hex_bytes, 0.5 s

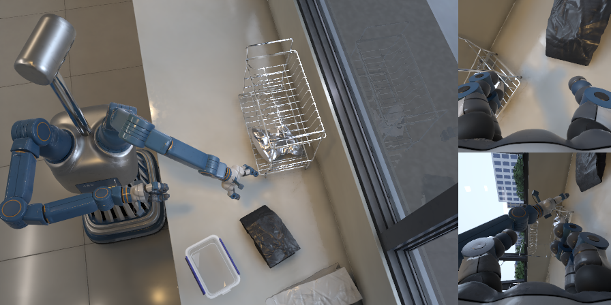R -197 1588 533, 99 0 17, 0 100 0, 48, tips 0 -36 116, 15 35 117, -15 35 118. L 118 1697 598, 65 76 -6, -53 40 -75, 96, tips 0 60 116, 15 -59 118, -15 -59 117. Camera 1870, 3 92 40, 100 -3 0

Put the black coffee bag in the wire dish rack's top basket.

8047FE801800800800934800800800800800800800800800BC9C5F9E27878D4B1128F80080F7FF800800800800800800
